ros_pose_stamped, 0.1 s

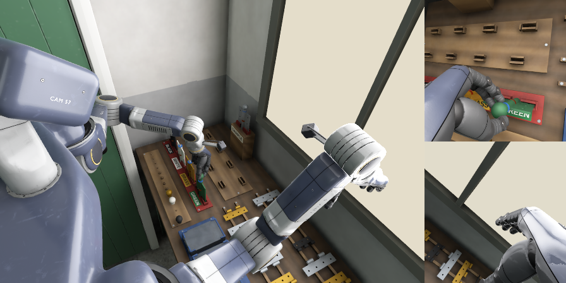R 581 -199 1259, 0 0 -100, 100 0 0, 96, tips 15 -12 123, 21 106 124, 4 106 125, -13 107 122, -28 104 102. L 443 242 992, -34 -22 -91, -76 -50 41, 19, tips 17 -30 124, 24 -63 126, 6 -64 125, -10 -42 56, -22 -42 51. Base. Camera 111 -338 1749, 42 63 -66, 83 -55 0
right_pose: {position: {x: 0.5811, y: -0.1988, z: 1.2586}, orientation: {x: 0.707, y: 0.707, z: -0.001, w: 0.000}}
right_gripper: {position: 0.0960}
right_thumb: {thumb_x: 0.0150, thumb_y: -0.0121, thumb_z: 0.1231}
right_index: {index_x: 0.0211, index_y: 0.1057, index_z: 0.1242}
right_middle: {middle_x: 0.0040, middle_y: 0.1063, middle_z: 0.1253}
right_ring: {ring_x: -0.0125, ring_y: 0.1067, ring_z: 0.1216}
right_little: {little_x: -0.0281, little_y: 0.1044, little_z: 0.1022}
left_pose: {position: {x: 0.4429, y: 0.2421, z: 0.9924}, orientation: {x: 0.860, y: -0.465, z: -0.101, w: 0.184}}
left_gripper: {position: 0.0187}
left_thumb: {thumb_x: 0.0170, thumb_y: -0.0296, thumb_z: 0.1244}
left_index: {index_x: 0.0241, index_y: -0.0629, index_z: 0.1257}
left_middle: {middle_x: 0.0064, middle_y: -0.0636, middle_z: 0.1252}
left_ring: {ring_x: -0.0099, ring_y: -0.0424, ring_z: 0.0561}
left_little: {little_x: -0.0218, little_y: -0.0416, little_z: 0.0511}
base: {forward: 0.0000, left: 0.0000, turn_left: 0.000}

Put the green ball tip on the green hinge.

right_pose: {position: {x: 0.5815, y: -0.1986, z: 1.2586}, orientation: {x: 0.707, y: 0.707, z: -0.001, w: 0.000}}
right_thumb: {thumb_x: 0.0149, thumb_y: -0.0120, thumb_z: 0.1231}
left_pose: {position: {x: 0.4435, y: 0.2409, z: 0.9916}, orientation: {x: 0.720, y: -0.663, z: -0.140, w: 0.151}}
left_gripper: {position: 0.0039}
left_thumb: {thumb_x: 0.0150, thumb_y: -0.0436, thumb_z: 0.1204}
left_index: {index_x: 0.0223, index_y: -0.0552, index_z: 0.1228}
left_middle: {middle_x: 0.0064, middle_y: -0.0586, middle_z: 0.1236}
left_ring: {ring_x: -0.0100, ring_y: -0.0427, ring_z: 0.0560}
left_little: {little_x: -0.0214, little_y: -0.0416, little_z: 0.0510}
base: {forward: 0.0002, left: 0.0000, turn_left: 0.000}
